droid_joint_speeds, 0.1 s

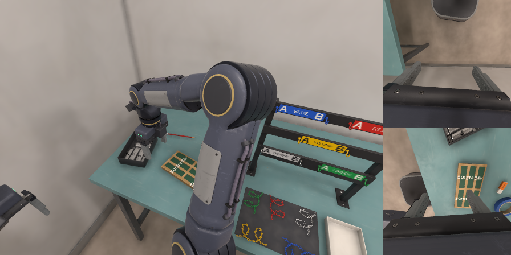R joints 27 4 5 102 -21 67 -17, 357 -405 217, -1 0 -100, 2 -100 0, 81. L joints -36 35 -2 82 -13 75 41, 444 -11 242, -3 -3 -100, -4 100 -3, 110. Torso joints 519. Camera 14 -73 720, 38 -64 -66, -86 -51 0

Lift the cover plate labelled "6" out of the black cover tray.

[0.04, 0.68, -0.04, -0.62, -0.09, -0.04, -0.28, 0.62, 0.20, 0.00, 0.05, -0.01, 0.49, -0.04, 0.23, 0.00, 0.000]
